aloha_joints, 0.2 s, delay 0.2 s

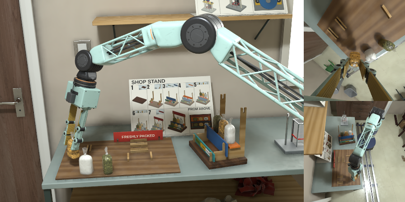R joints 52 54 57 15 59 104, 754 -796 129, 29 -2 -96, -29 95 -11, 41. Torso joints 16. Base. Camera 1064 609 743, -41 -86 -31, -90 44 -3
[0.900, 0.935, 0.992, 0.254, 1.025, 1.814, 0.23, 0.016, 0.000, 0.000, 0.000]

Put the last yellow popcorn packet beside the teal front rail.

[0.938, 0.742, 1.369, 0.175, 0.717, 1.865, 0.23, 0.016, 0.000, 0.000, 0.000]
